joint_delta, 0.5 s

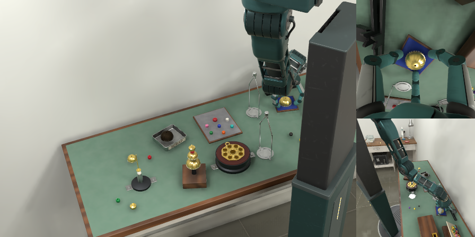R joints 78 20 57 27 -44 136, 209 -441 844, 0 0 -100, -66 75 0, 63, tips 0 -40 152, 34 20 152, -35 20 152. Torso joints 842. Base. Camera -452 1084 2179, 47 -60 -65, -82 -56 -8

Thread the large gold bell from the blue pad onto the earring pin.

R499501499500501501487t500509500i494497500m506497500 B500500500
